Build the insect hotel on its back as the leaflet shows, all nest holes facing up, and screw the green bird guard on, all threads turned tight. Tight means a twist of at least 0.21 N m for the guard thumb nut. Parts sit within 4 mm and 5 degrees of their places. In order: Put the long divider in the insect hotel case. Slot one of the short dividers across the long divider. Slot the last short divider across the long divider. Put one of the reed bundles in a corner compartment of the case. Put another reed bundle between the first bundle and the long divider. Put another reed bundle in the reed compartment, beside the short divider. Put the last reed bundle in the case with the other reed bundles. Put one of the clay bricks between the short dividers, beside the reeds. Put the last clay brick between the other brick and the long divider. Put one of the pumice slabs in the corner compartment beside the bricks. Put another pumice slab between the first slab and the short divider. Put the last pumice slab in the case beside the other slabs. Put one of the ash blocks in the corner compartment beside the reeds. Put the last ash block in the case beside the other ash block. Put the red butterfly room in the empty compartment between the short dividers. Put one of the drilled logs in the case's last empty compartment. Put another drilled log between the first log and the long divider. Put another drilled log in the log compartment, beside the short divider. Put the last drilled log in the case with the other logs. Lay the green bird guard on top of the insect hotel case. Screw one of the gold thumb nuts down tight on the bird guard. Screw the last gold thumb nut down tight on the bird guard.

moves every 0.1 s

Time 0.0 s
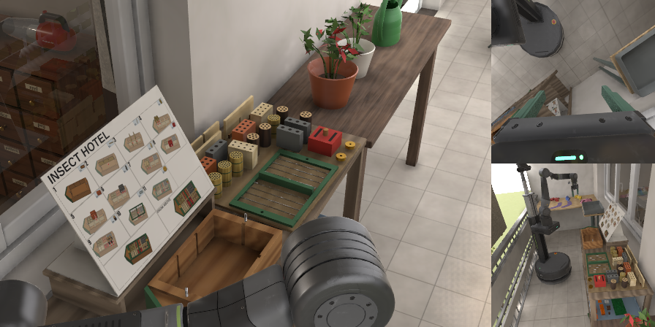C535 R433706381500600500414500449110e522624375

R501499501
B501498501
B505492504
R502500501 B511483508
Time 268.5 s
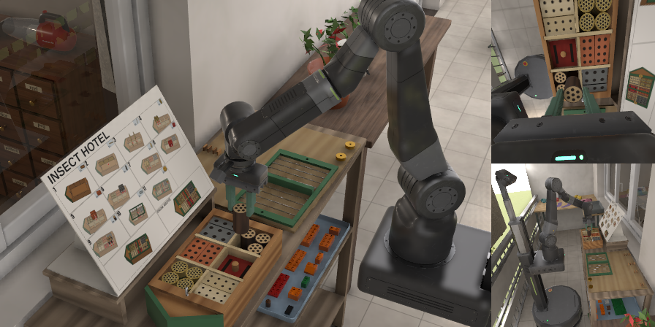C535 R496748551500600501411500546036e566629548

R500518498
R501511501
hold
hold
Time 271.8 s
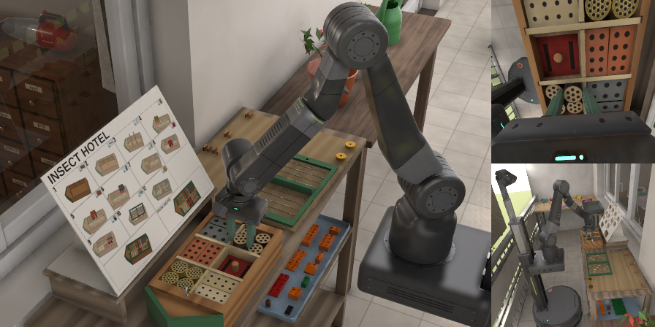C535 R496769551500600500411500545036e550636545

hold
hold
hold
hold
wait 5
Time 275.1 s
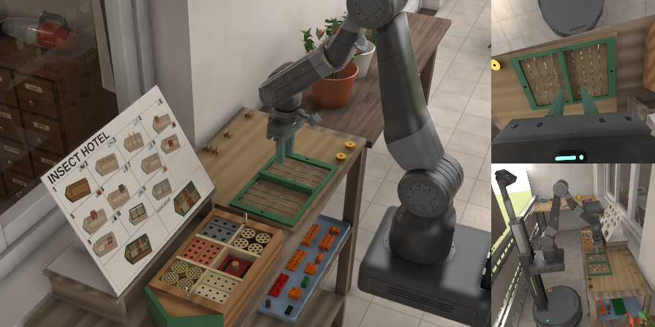C535 R524760622500600500443500418030e565631578

R508520517500490500500
R504520507501495500500
R501512501
hold
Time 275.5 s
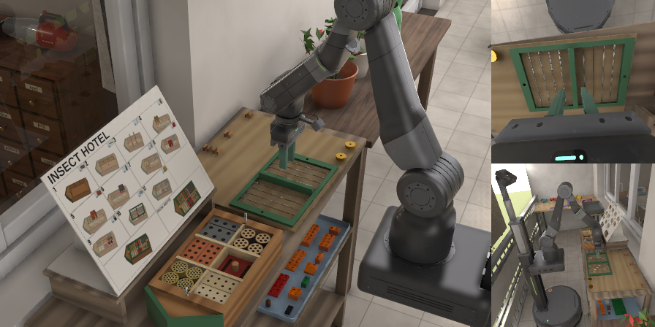C535 R526768627500600500452500412030e560634584

hold
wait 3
R501500499
R501500498
hold
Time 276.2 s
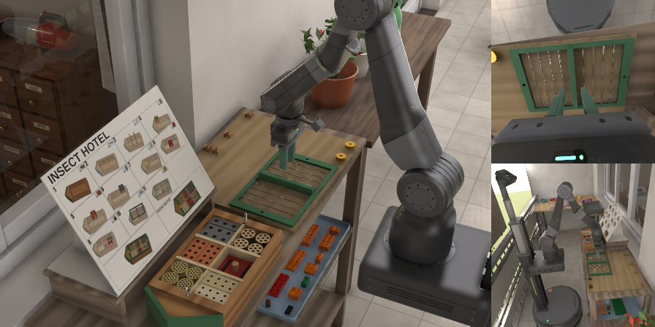C535 R526768627500600500451500413030e560634584

hold
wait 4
R500508499
R500517499
R500522500
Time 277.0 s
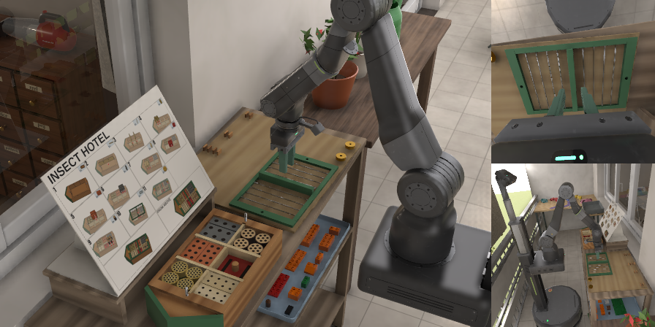C535 R526771627500600500451500413030e557636586

R500522500
R501520499
R501516499
R500513499
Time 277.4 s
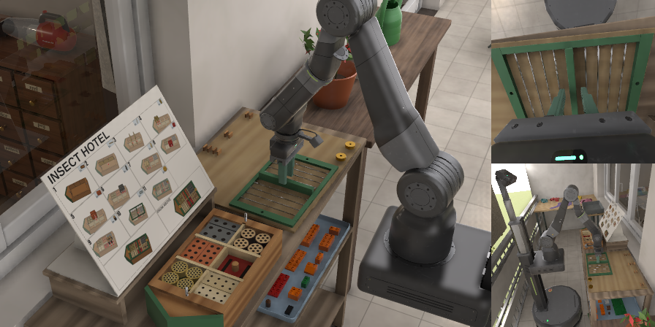C535 R526780627500600500451500413030e551641590

R500511499
R501506500
hold
R501499499
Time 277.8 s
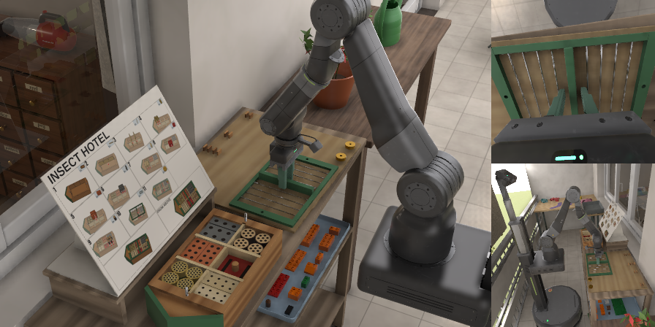C535 R526784627500600500451500413030e549643591

R500499499500500500470
hold
hold
hold
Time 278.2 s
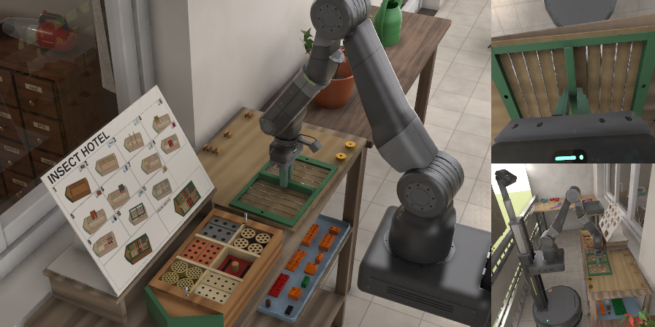C535 R526784627500600500451500413013e549643591

hold
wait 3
R501487499
R501473499
R501460499
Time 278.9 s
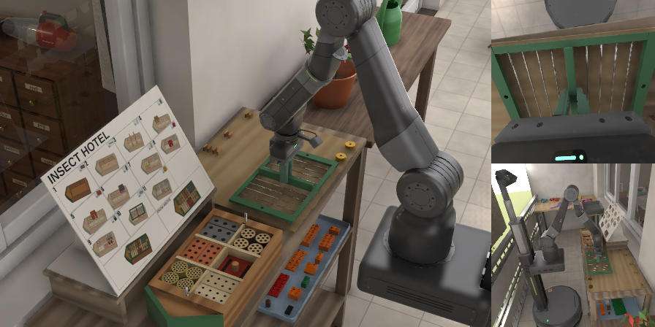C535 R526778627500600500451500413013e553639589

R500452499
R497451493
R494457485
R487473471
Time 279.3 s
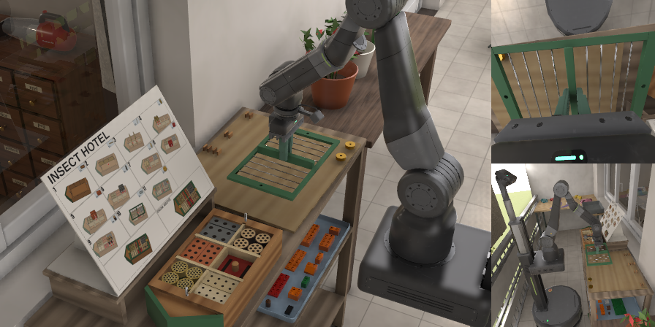C535 R525760625500600500451500413013e566630578

R481489459
R479497454
R479499453500499500500
R479500453
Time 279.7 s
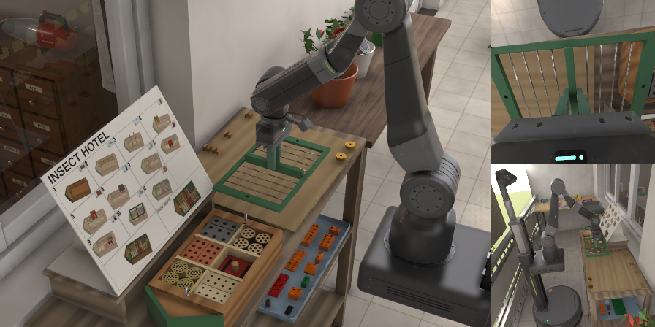C535 R515755605501600501452501412013e567629568

R478500453499499500500
R478500454
R479500454
R479500453
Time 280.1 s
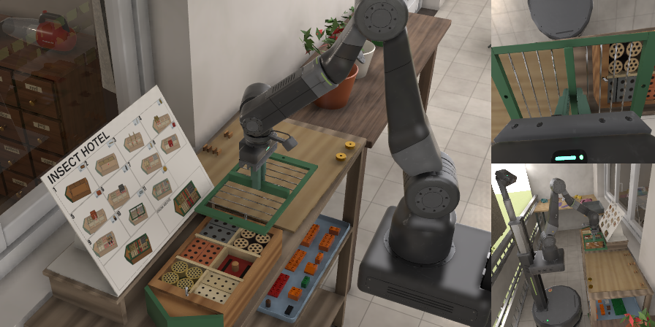C535 R506755587501600500452501412013e564629561

R479500453499499501500
R478500454
R478500454
R478500454500499500500
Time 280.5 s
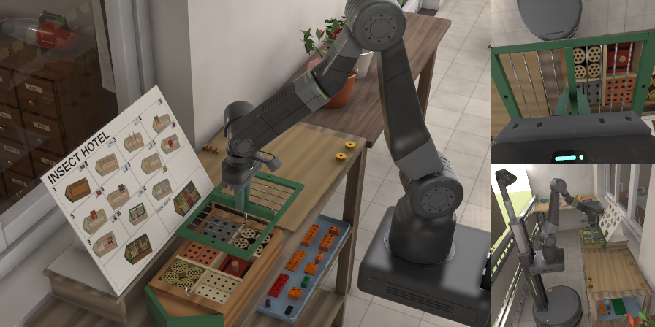C535 R497755567500600500453500412013e559631553

R479500454
R479500454
R480501456
R485505467499499501500
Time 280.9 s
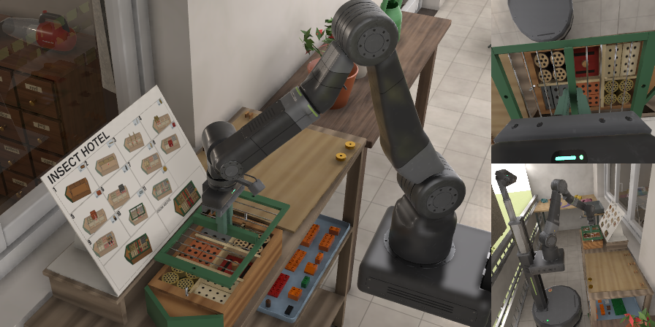C535 R486756544501600501454501411013e553634544

R491509480
R496507492
R500502498
hold
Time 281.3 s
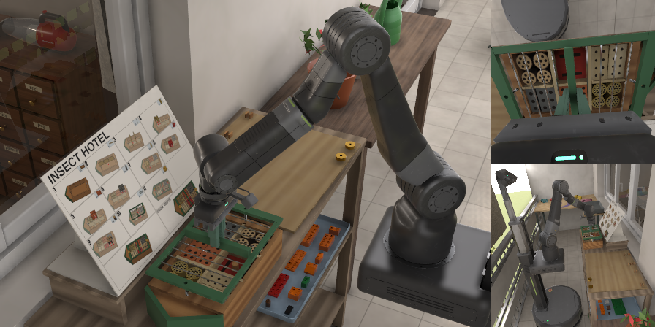C535 R483759538500600500455500411013e550636541

hold
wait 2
R501499502
hold
hold
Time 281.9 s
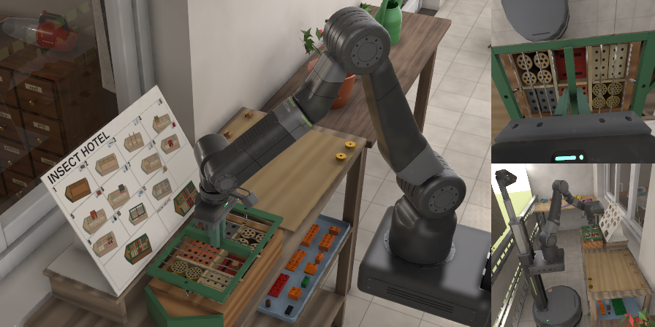C535 R483759539500600500455500411013e550636541

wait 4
R501501501
R501503501
R501505501
R501505500
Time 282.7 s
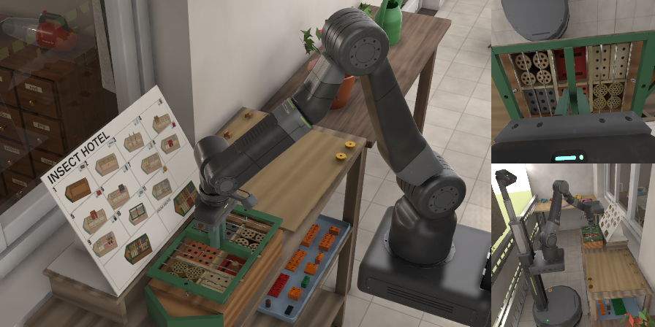C535 R483760539500600500455500411013e549637541

R501505500
R501506500
R501509501
R501510501
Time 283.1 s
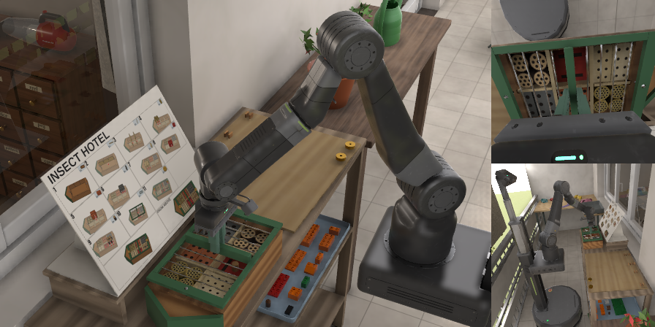C535 R483764539500600500455500411013e547638540

R501508501
R502505500
hold
hold
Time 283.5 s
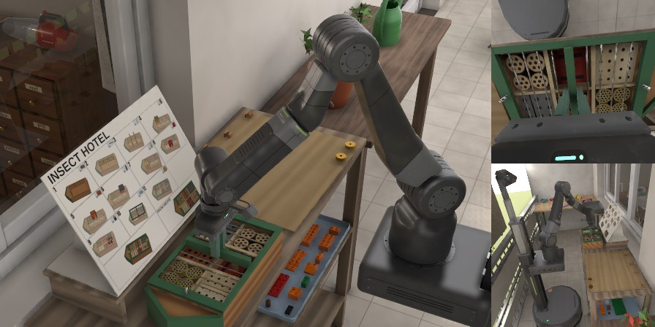C535 R483766539500600500455500411013e545639540

hold
R501500501500500500510
hold
hold
hold
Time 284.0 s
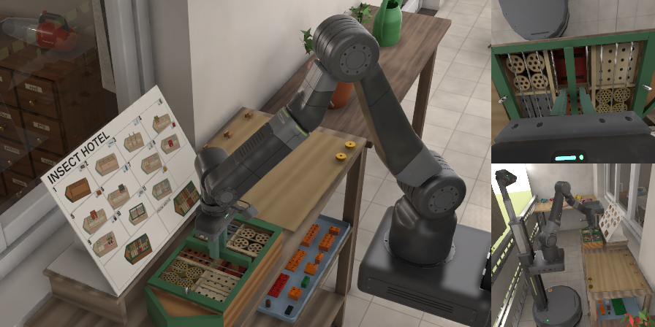C535 R483767539500600500455500411023e545639540

hold
hold
R502487502
R504476506500498500521
R515479520500492500500
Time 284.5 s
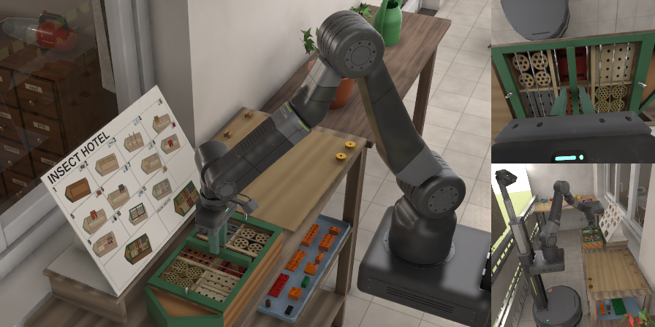C535 R483762540500600500456500410023e549637541

R524488534500486500500
R529495541500483500500
R530498542500482500500
R530499542500482500500
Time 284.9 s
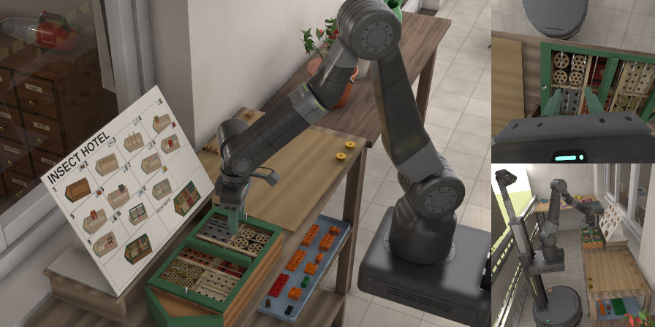C535 R495759556500600500479500402044e557632549

R530499542500482499500
R530500542501482499500
R530500542501482500500
R530499542501482500500
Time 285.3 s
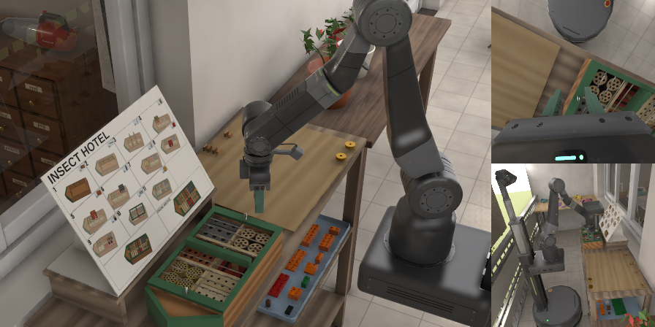C535 R508759574500600500506500400044e564629557

R530499543501482500500
R529500543501482500500
R529500542500482500500
R530500542500482499500
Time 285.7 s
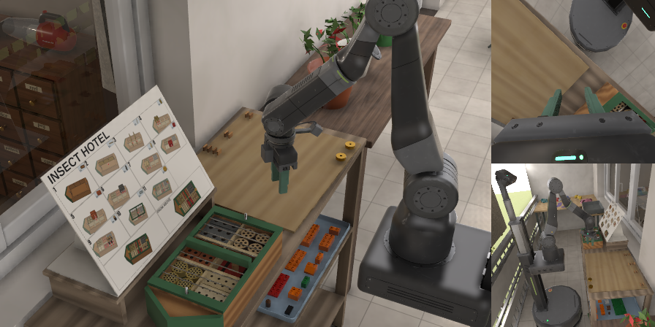C535 R521758593500600499534499406044e570627564

R530500542501482499500
R529500542501482500500
R529499542501482500500
R529499543501482499500
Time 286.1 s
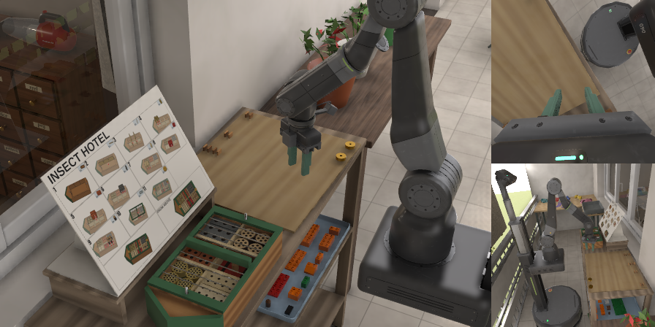C535 R532759609500600499555499417044e574627571

R529500543501482499500
R529500543501482500500
R530500542501482500500
R530500542501482499500
